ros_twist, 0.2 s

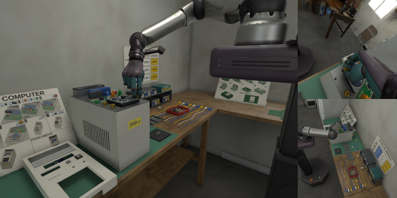R 409 168 272, 0 0 -100, -55 83 0, 9, tips 13 35 124, 24 57 125, 6 59 126, -10 43 56, -22 42 51. Base. Camera -26 614 422, 63 -73 -26, -76 -65 0

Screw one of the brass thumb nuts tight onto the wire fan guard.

twist: {linear: {x: -0.003, y: 0.001, z: 0.005}, angular: {x: 0.01, y: 0.02, z: 1.53}}
gripper: {position: 0.014}
thumb: {thumb_x: -0.006, thumb_y: -0.031, thumb_z: 0.003}
index: {index_x: 0.000, index_y: 0.022, index_z: 0.001}
middle: {middle_x: 0.000, middle_y: 0.026, middle_z: 0.003}
ring: {ring_x: 0.000, ring_y: 0.000, ring_z: 0.000}
little: {little_x: 0.000, little_y: 0.000, little_z: 0.000}
cmd_vel: {linear: {x: 0.000, y: 0.000}, angular: {z: 0.00}}
